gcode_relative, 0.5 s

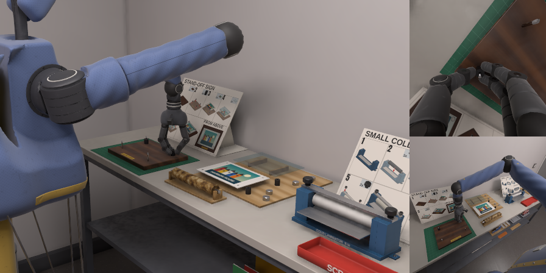R 717 85 46, 0 0 -100, -57 82 0, 7, tips 0 -15 177, 15 16 178, -15 14 178. Camera -678 -1639 766, 64 71 -29, 74 -67 1

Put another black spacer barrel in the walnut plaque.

G91 G1 X-0.3 Y-0.7 Z0.2 A0.1 B0.0 C0.0 S19.6
M100 (thumb) 0.0 -11.5 0.9
M100 (index) 0.0 10.0 0.7
M100 (middle) 0.0 10.9 0.3
